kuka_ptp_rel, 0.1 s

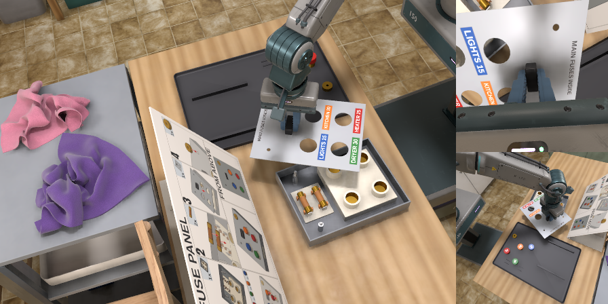R joints -7 45 17 77 -14 60 -31, 644 182 110, 0 0 -100, 84 -54 0, 16. Torso joints 479. Camera 906 787 999, -11 -55 -83, -93 34 -11

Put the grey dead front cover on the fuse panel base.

PTP_REL {A1 -1.62, A2 1.42, A3 1.23, A4 -1.71, A5 -1.10, A6 0.69, A7 -2.89}
GRIP(0.1)
